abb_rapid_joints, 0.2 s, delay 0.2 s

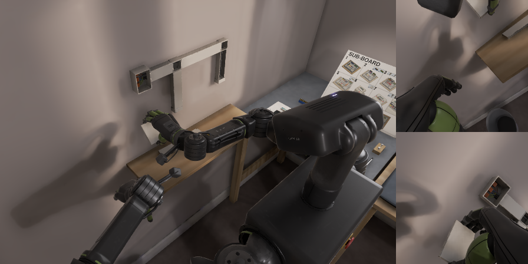R joints 76 10 -79 101 -1 -92 79, 583 50 1087, 67 -1 -74, 74 -1 67, 72, tips 14 4 125, 21 91 126, 4 91 125, -12 91 122, -27 89 109. L joints 91 67 -88 134 -122 78 -110, 420 228 997, 0 0 -100, -100 0 0, 96, tips 15 12 123, 21 -106 124, 4 -106 125, -13 -107 122, -28 -104 102. Torso joints 423. Base. Camera -69 434 1769, 54 -50 -68, -67 -74 1
T_ROB_R: MoveAbsJ [76.4,9.7,-79.0,101.3,-1.3,-91.7,79.3], vmax, fine, tool0;
T_ROB_R: g_MoveTo 71.5;
T_ROB_R: Set_thumb [14.3,4.5,124.9];
T_ROB_R: Set_index [20.8,90.8,125.8];
T_ROB_R: Set_middle [3.6,91.2,125.5];
T_ROB_R: Set_ring [-12.4,91.3,121.5];
T_ROB_R: Set_little [-27.4,88.5,109.0];
T_ROB_L: MoveAbsJ [90.9,67.1,-88.1,134.4,-122.4,78.0,-109.5], vmax, fine, tool0;
T_ROB_L: g_MoveTo 96.0;
T_ROB_L: Set_thumb [15.1,12.0,123.1];
T_ROB_L: Set_index [21.1,-105.6,124.2];
T_ROB_L: Set_middle [3.9,-106.2,125.3];
T_ROB_L: Set_ring [-12.6,-106.9,121.5];
T_ROB_L: Set_little [-28.1,-104.4,102.2];
Set_torso [423.0];
Set_base [0.0,0.0,0.0];

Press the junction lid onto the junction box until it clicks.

T_ROB_R: MoveAbsJ [79.4,13.3,-83.6,105.5,-16.3,-89.8,83.1], vmax, fine, tool0;
T_ROB_R: g_MoveTo 56.5;
T_ROB_R: Set_thumb [17.3,50.5,115.9];
T_ROB_R: Set_index [21.1,65.3,124.8];
T_ROB_R: Set_middle [4.0,74.6,123.5];
T_ROB_R: Set_ring [-11.9,84.0,121.6];
T_ROB_L: MoveAbsJ [90.9,67.1,-88.1,134.4,-122.5,78.0,-109.5], vmax, fine, tool0;
Set_base [-0.1,0.0,0.0];
